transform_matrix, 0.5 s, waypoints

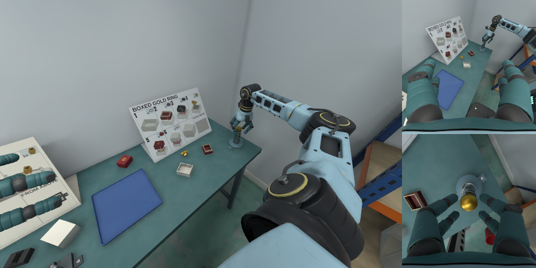R 411 -615 118, 7 -5 -100, -60 -80 0, 36, tips 19 -26 131, 19 26 131, -19 27 131, -19 -27 131. L 368 56 391, 32 -86 -40, -89 -41 17, 112, tips 19 66 131, 19 -66 131, -19 -66 131, -19 66 131. Base. Camera 116 -59 563, 58 -52 -63, -67 -74 0
right matrix: 0.794 -0.604 0.074 0.411 -0.602 -0.797 -0.054 -0.615 0.091 -0.001 -0.996 0.118; gripper: 0.036; thumb: 0.019 -0.026 0.131; index: 0.019 0.026 0.131; middle: -0.019 0.027 0.131; ring: -0.019 -0.027 0.131
left matrix: 0.313 -0.894 0.320 0.368 -0.298 -0.413 -0.861 0.056 0.902 0.174 -0.396 0.391; gripper: 0.112; thumb: 0.019 0.066 0.131; index: 0.019 -0.066 0.131; middle: -0.019 -0.066 0.131; ring: -0.019 0.066 0.131
base: 0.000 0.000 0.000

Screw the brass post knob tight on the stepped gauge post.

right matrix: 0.797 -0.604 0.005 0.407 -0.604 -0.797 -0.001 -0.611 0.005 -0.002 -1.000 0.117; gripper: 0.037; thumb: 0.019 -0.027 0.131
left matrix: 0.312 -0.894 0.320 0.368 -0.297 -0.412 -0.862 0.057 0.902 0.174 -0.394 0.391
